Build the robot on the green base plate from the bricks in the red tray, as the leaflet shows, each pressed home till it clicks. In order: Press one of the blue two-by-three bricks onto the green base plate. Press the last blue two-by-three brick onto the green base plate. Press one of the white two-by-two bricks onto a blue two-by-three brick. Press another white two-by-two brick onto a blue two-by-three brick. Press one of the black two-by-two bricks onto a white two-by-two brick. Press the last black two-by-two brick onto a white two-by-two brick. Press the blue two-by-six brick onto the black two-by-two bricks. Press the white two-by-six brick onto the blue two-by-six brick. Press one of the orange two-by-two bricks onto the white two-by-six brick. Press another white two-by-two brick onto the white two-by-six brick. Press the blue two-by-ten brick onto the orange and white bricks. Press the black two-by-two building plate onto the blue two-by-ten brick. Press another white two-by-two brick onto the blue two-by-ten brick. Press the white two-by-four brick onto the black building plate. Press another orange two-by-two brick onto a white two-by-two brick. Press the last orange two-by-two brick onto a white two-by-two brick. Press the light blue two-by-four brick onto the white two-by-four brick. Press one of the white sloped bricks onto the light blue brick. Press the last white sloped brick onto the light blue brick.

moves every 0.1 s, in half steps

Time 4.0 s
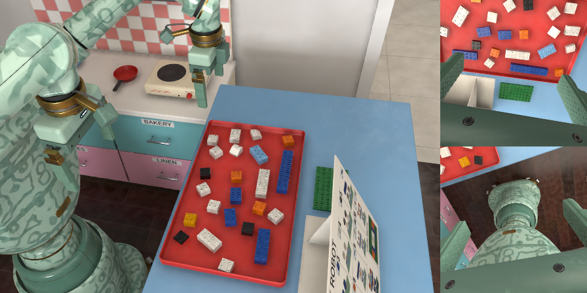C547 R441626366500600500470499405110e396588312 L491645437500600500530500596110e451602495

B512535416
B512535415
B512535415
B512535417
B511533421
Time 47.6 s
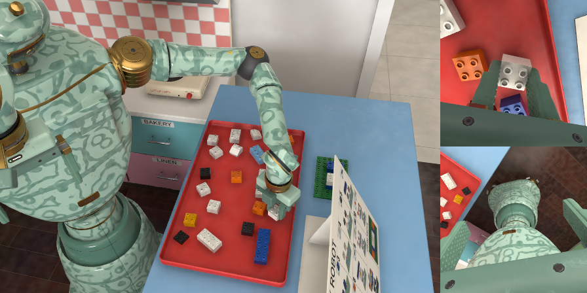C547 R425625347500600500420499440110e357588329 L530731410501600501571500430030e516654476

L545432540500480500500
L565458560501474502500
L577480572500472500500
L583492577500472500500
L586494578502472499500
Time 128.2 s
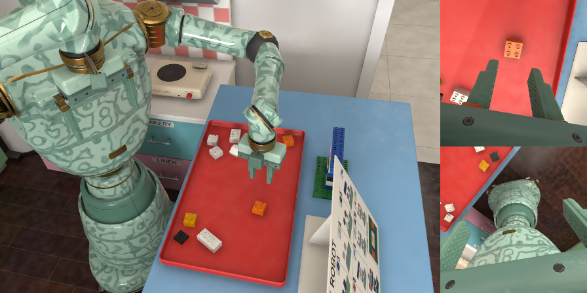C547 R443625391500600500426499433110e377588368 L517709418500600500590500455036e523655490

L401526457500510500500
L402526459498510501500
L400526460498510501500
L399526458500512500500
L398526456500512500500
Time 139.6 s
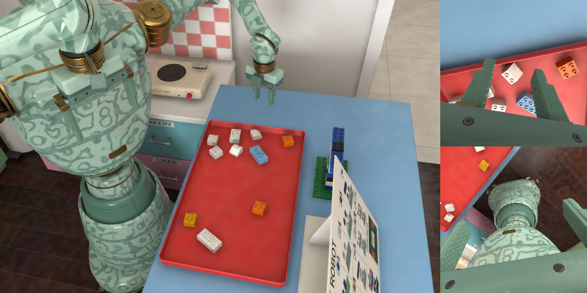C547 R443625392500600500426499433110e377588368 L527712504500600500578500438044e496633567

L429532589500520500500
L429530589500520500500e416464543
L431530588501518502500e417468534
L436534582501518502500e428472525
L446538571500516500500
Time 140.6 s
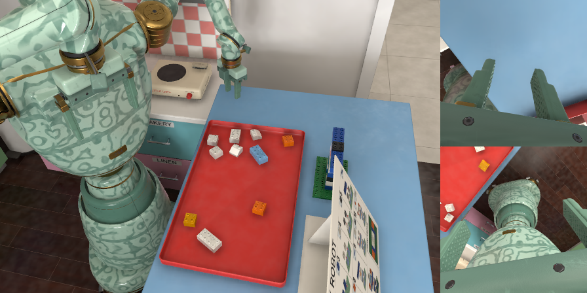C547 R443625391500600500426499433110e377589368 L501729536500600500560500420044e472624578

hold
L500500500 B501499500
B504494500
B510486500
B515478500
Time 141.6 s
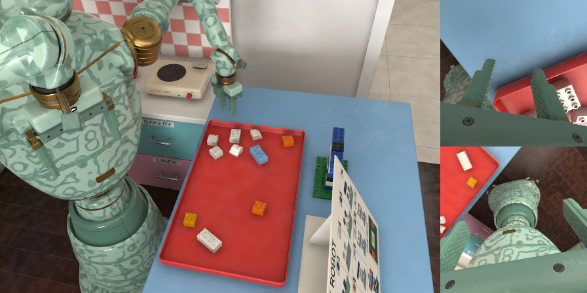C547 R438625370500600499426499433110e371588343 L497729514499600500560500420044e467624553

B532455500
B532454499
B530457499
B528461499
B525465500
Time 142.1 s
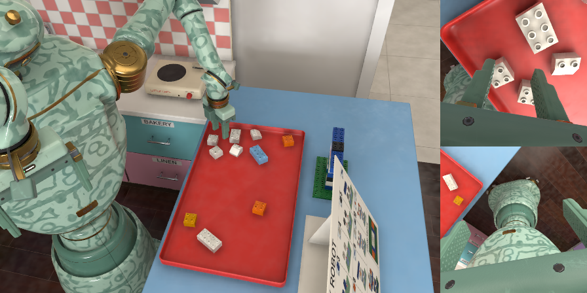C547 R431626342500600500426500433110e365588316 L490729486500600500560500420044e461624526

B520471500
B516477500
B511484499
B506492500
hold
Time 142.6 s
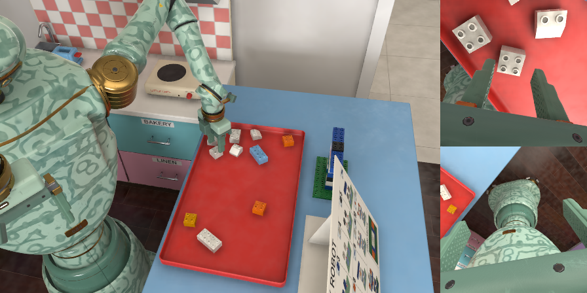C547 R428626327500600500426500433110e362589304 L487729471500600500560501420044e458624514

hold
hold
hold
hold
hold
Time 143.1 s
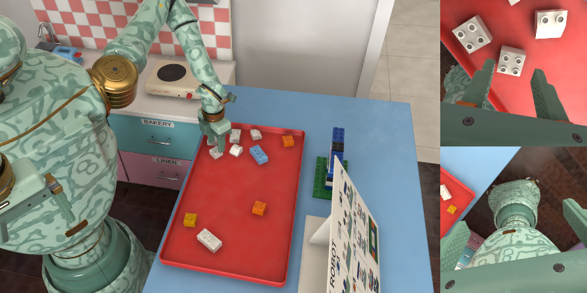C547 R428626327500600500426499433110e362588304 L487729471499600500560500420044e458624514

L497512502
L493524504502500499500
L495530503
L497532502
L498526501
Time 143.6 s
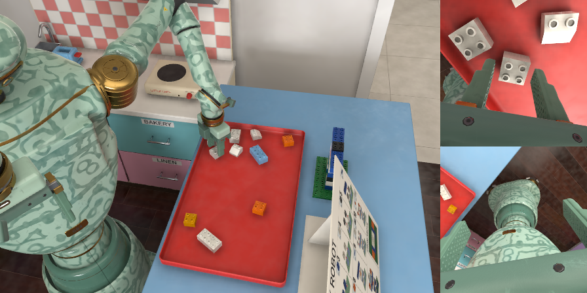C547 R428625327500600500426499433110e362588304 L486735472500600501560501420044e462627513

L500516500
L500506500
hold
hold
L500500500500500500460
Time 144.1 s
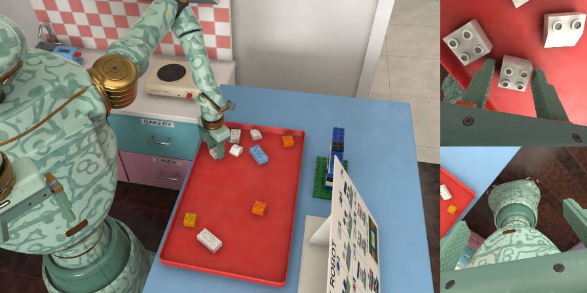C547 R428625328500600500426499433110e362588304 L486737472500600501560501420044e463628513

L500500500500500500460
L500498500500500500468
hold
L500496500
L498478501
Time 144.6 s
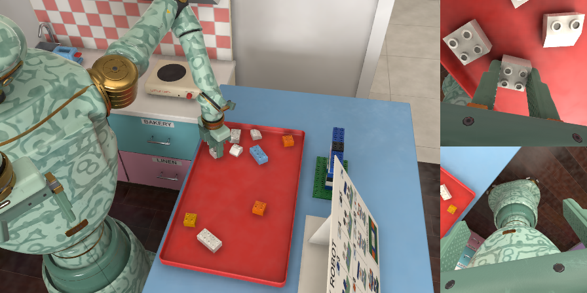C547 R428625328500600500426499433110e362588304 L486737472500600501560501420031e463628513

L500456500
L515432497499494498500
L533420495500486500500
L561426491500482500500
L585442488500480500500e520504494
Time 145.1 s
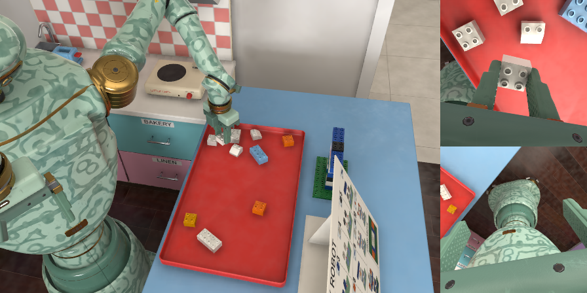C547 R428625327500600500426499433110e362588304 L495719471500600501568500426031e457620513

L603452486498478501500e538518492
L609458484498476501500
L606460484500476500500
L606460484501478497500
L606460484501478497500
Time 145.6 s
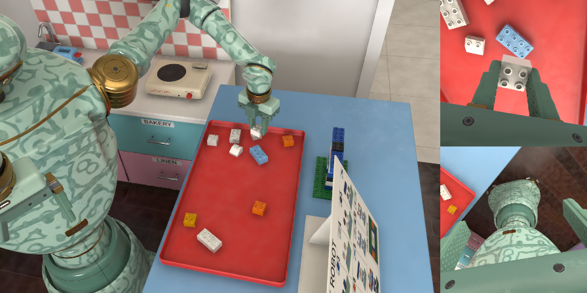C547 R428625327500600500426499433110e362588304 L522709467500600501581500442030e470625509

L607462485499478498500
L607462485500476500500
L605462485502476499500
L605462485502478499500
L606462487501478497500
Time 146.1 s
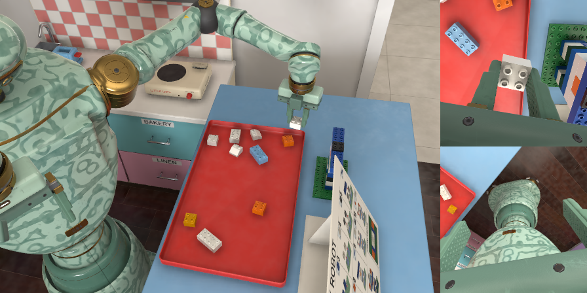C547 R428625327500600499426499433110e362588304 L547700463499600500591501458030e486631498

L608464487501478497500
L608472487502478496500
L604488488503480498500
L592504488502482499500
L561520491
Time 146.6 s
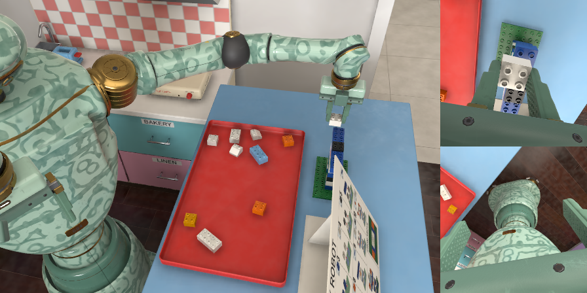C547 R428625327500600499426499433110e362588304 L575695459499600499597501476030e504644475

L534530497
L514522503
hold
hold
hold
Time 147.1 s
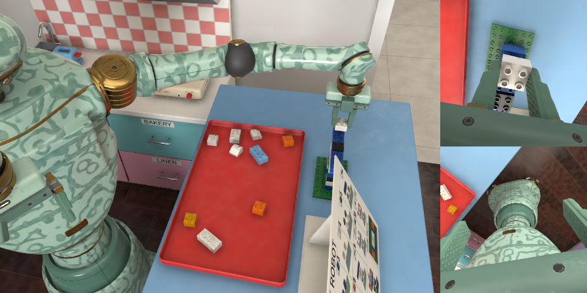C547 R428625327500600500426499433110e362588304 L578699459500600500597500476030e506646469

L496506500502498499500
L493514500
L494516502
L498512504
L500506500
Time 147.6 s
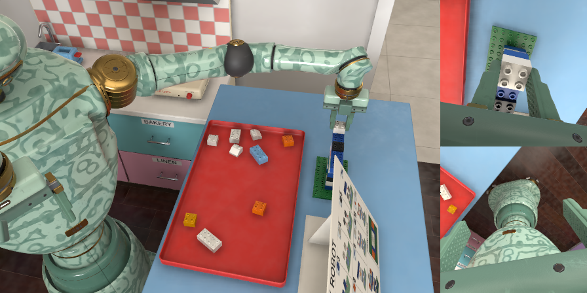C547 R428625327500600500426499433110e362588304 L577702460501600501597500477030e506647470

L498502494
L501500497
L502502503
hold
L497502499
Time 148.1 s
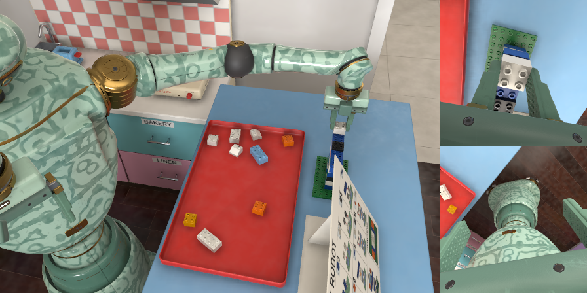C547 R428625327500600500426499433110e362588304 L577702459501600501597500477030e506648470

L497512499
L497522499
L500522500
L500516500
L500510500
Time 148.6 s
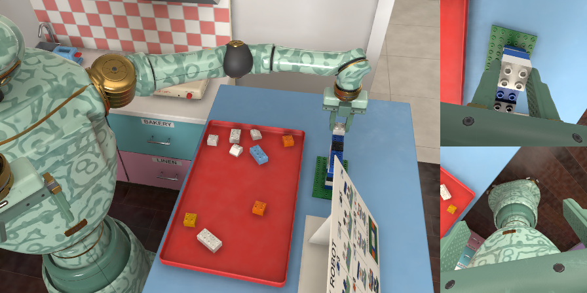C547 R428625327500600500426500433110e362588304 L577703460501600501597499477030e506648470

L500502500
L500500500
hold
hold
L500500500500500500514
hold
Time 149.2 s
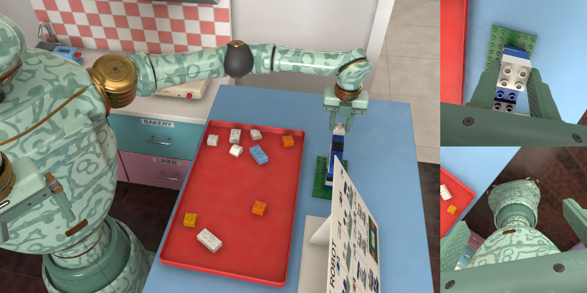C547 R428625327500600500426499433110e362588304 L577703459501600501597500477044e506648470

hold
hold
L497488499
L496468500
L483450506500508500500
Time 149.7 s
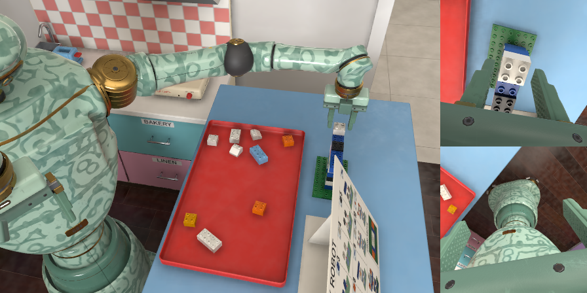C547 R428625327500600500426499433110e362588304 L577699459501600501597500477044e506647471

L463444512500522500500
L441460519500534500500
L423488524500538500500
L414510525500538500500
L411522524499538503500e436452575
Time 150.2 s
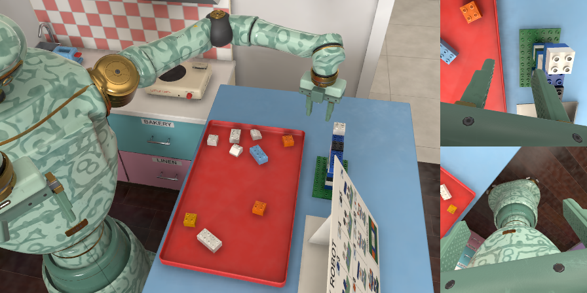C547 R428625328500600500426499433110e362588304 L562694464502600502588499452044e494637490

L411526521498538504500e439462561
L413530523497538502500
L412532526498540501500
L412532526499538503500
L414532522499538503500
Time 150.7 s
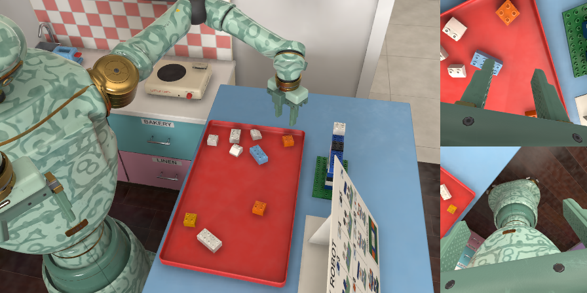C547 R428625328500600500426499433110e362588304 L538703471501600501564500423044e479627504

L415530524498538501500e442480532
L416530525500538500500e441482531
L416530525500538500500e444484527
L415530524499538503500
L415530524499538503500
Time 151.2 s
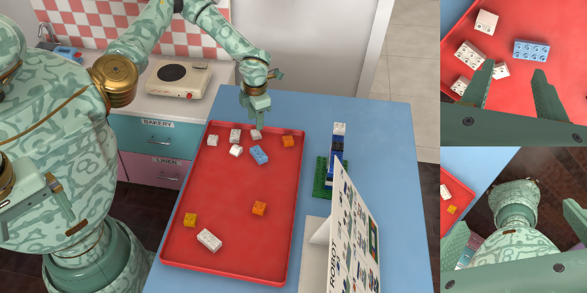C547 R428625328500600500426499433110e362588304 L518710476501600500537500407044e465622511

L415530524500538500500
L415530524500538500500
L415530524499538503500
L416530525501538502500e452486507
L420534523500536500500
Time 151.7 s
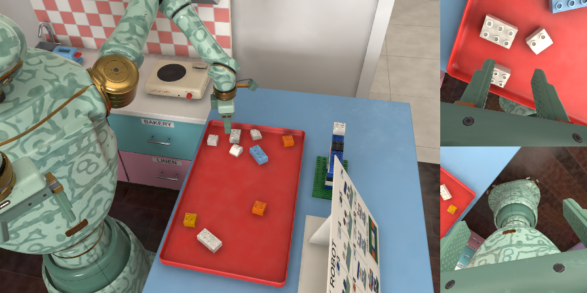C547 R428626327500600500426499433110e362588304 L494719483501600501500501400044e452617514

L425538520500536500500
L440540517498530501500
L464540511498520501500
L483530506501510502500
L494514502
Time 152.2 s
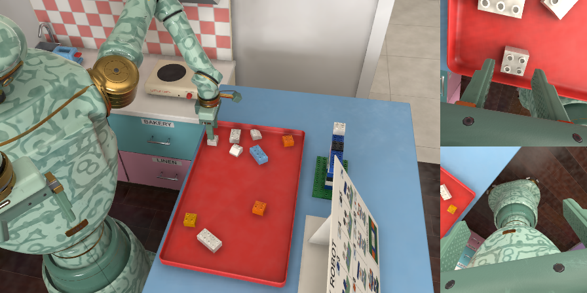C547 R428625328500600500426499433110e362589304 L483729486500600500480500402044e448617515

hold
hold
hold
L500512500
L498526501
L498534501e512530504
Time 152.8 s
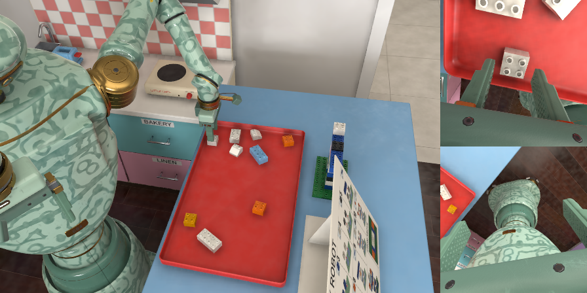C547 R428625327500600500426499433110e362589304 L483731486500600500480500402044e450619515

L500532500
L499524498
L500516500
hold
L500502500
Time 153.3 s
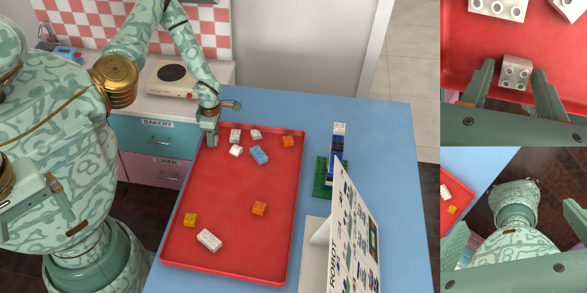C547 R428625327500600500426499433110e362589304 L483737486500600500480500402044e453624515

hold
L500500500500500500460
L500498500500500500460
L500498500500500500469
hold
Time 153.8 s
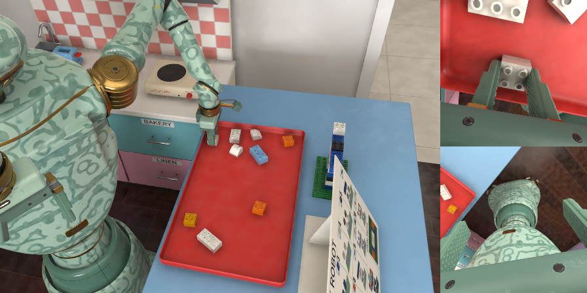C547 R428625327500600500426499433110e362589304 L483737486500600500480500402030e453624515

L498488501
L498466501
L506442494500494500500
L517426486500482500500
L536426474500472500500
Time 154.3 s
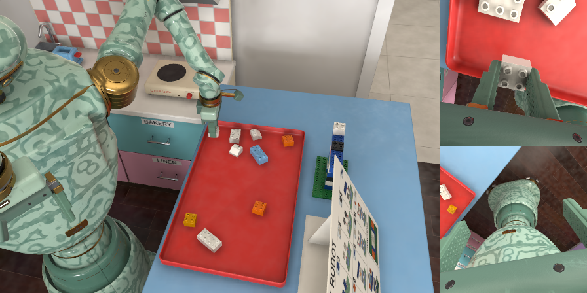C547 R428625327500600500426499433110e362589304 L486724484500600501488501401030e449617515

L555440464500464500500
L571454454500460500500e535518499
L578464447500460500500
L580468446499460498500
L580468446499460498500
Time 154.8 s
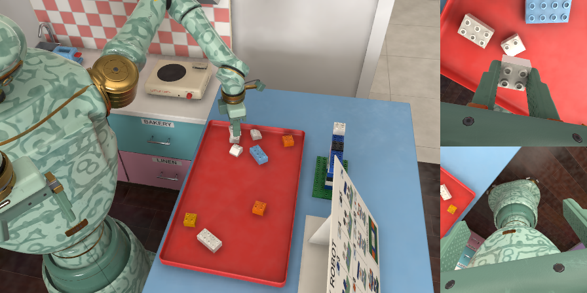C547 R428625328500600499426499433110e362588304 L504714472500600500523500403030e458620513

L578468447500460500500
L578468447500460500500
L578468447499460498500e565532472
L578468447499460498500e561536473
L576470448499460498500
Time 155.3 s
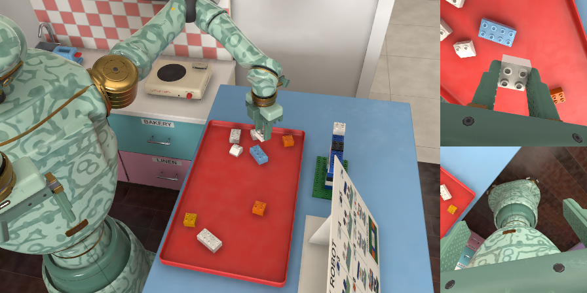C547 R428625327500600500426499433110e362589304 L525705458500600500556500417030e474627507

L578470447500460500500
L578470447500462500500
L576468448500462500500
L576468448501460497500
L576470448501460497500
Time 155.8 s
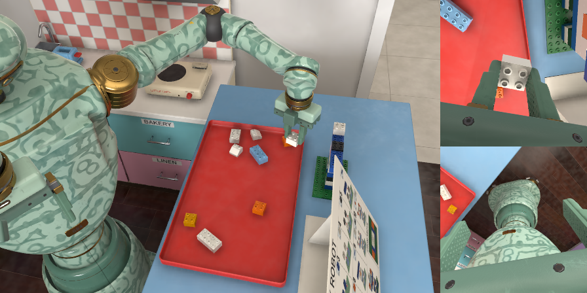C547 R428625327500600499426499433110e362588304 L543698446500600500580500440030e491635494

L578474447501462497500
L581478448502462499500
L581486448502462499500
L578498447502464499500
L563514457501474497500
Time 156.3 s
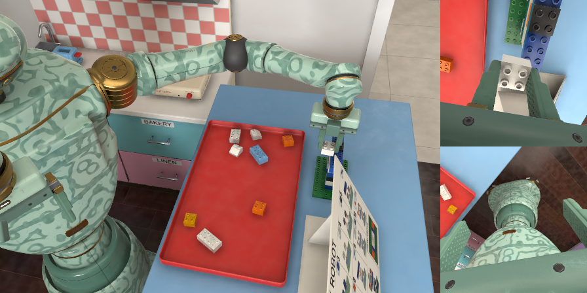C547 R428625327500600499426499433110e362588304 L565694431499600501596501473030e505645473

L542530473
L520528490
L507516500
hold
hold
hold
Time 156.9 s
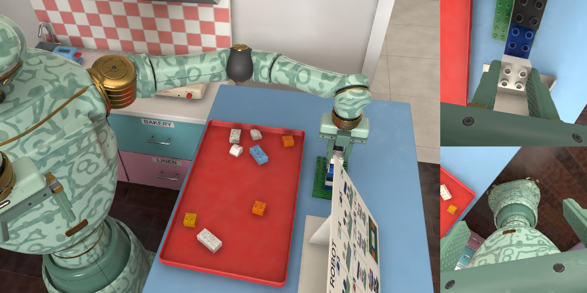C547 R428625327500600500426499433110e362588304 L569699429501600501597500475030e508648465

L500508500
L500516500500498500500
L502516499
L502510496
L501504502
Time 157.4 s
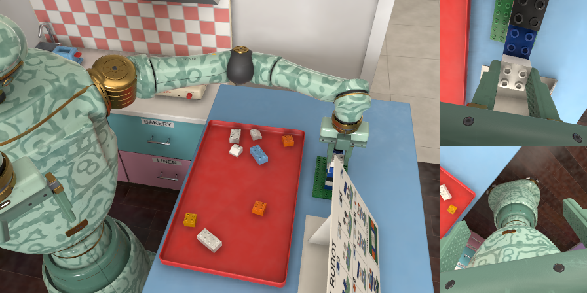C547 R428625327500600500426499433110e362588304 L570702428500600501597500476030e508649464

L499502506
L498502504
L496500498
L497500499
L501504502
